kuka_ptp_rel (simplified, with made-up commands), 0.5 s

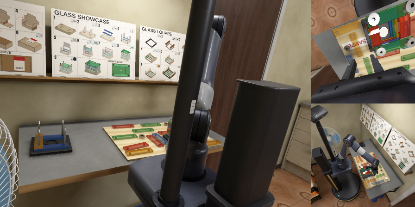R joints 47 31 88 1 60 -44, 366 -321 142, 1 1 -100, 5 100 1, 44. Torso joints 527. Base. Camera -428 488 463, 80 -54 -26, -52 -84 14

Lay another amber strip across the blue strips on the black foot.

PTP_REL {A1 2.44, A2 9.86, A3 -0.02, A4 0.08, A5 -9.83, A6 -2.55}
